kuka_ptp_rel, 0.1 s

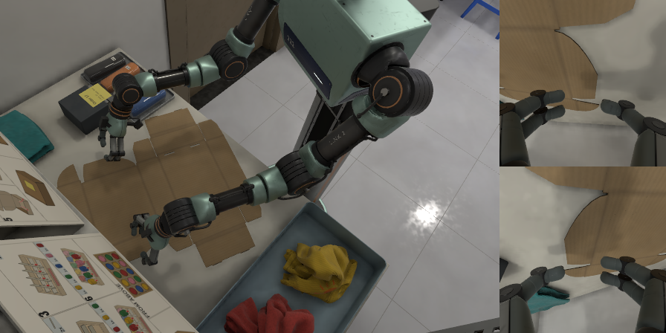R joints 23 -2 72 11 -65 -94, 655 -176 62, 49 20 -85, -9 98 18, 46, tips 0 -32 130, 12 31 131, -12 31 131. L joints 23 -5 71 7 -65 -94, 656 148 61, 48 -20 -85, 11 98 -17, 46, tips 0 32 130, 12 -31 131, -12 -31 131. Torso joints 801. Base. Camera 642 524 1080, -32 -40 -86, -89 45 12

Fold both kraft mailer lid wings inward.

R: PTP_REL {A1 1.38, A2 0.06, A3 -4.59, A4 0.16, A5 3.11, A6 -0.19}
R: GRIP(46.4)
L: PTP_REL {A1 1.65, A2 0.33, A3 -5.22, A4 1.23, A5 3.58, A6 -1.11}
L: GRIP(46.4)
